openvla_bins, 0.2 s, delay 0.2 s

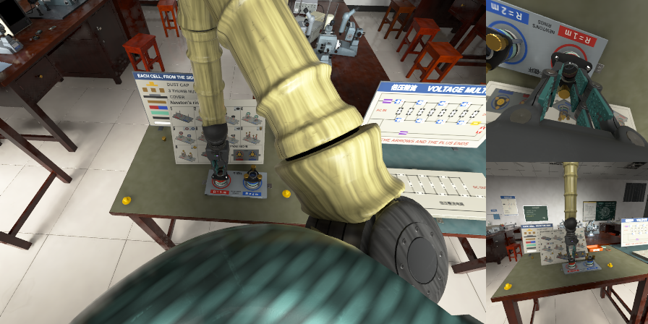R -94 24 912, 0 60 80, -100 -5 3, 24. Base. Head -38 54. Camera 833, 0 -59 -81

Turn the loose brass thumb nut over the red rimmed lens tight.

127 117 136 128 128 128 50 128 128 128 128 128
